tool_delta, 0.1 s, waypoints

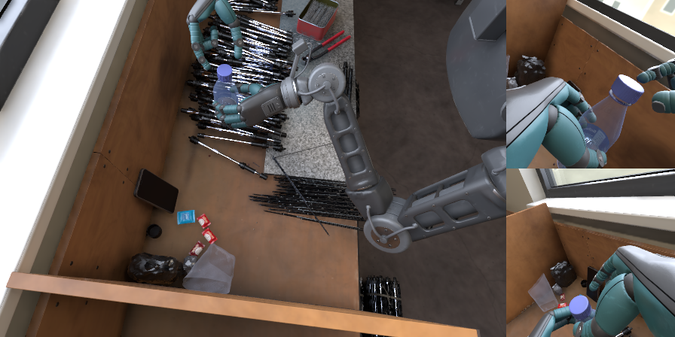R -61 447 428, 29 71 -64, -92 2 -39, 33, tips 15 14 124, 15 80 126, 7 44 74, -10 40 66. L -58 550 407, -72 47 51, 58 0 82, 42, tips 14 -17 124, 21 -74 125, 4 -75 126, -13 -73 122. Base. Camera 775, 0 92 39, 100 0 0

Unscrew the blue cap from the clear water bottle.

R507501511475464536501t500500500m500500500r500500500 L493494502519500490485t502469491i499518496m500510497r500503500 B500500500
